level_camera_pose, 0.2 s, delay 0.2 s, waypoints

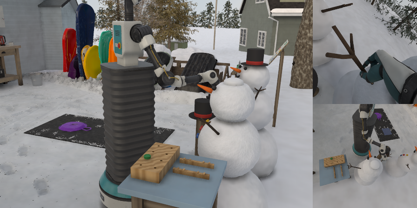R 486 567 1985, 6 99 10, 99 -5 -13, 2, tips 16 34 124, 18 57 126, 6 45 63, -10 43 56, -22 42 51. Base. Camera 1451, 0 28 96, 100 0 0
R621642746506599510599495487002t500500500i500500500m500500500r500500500l500500500 B500500500

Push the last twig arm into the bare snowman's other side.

R621643744507599511599494487000t501516495i501485494
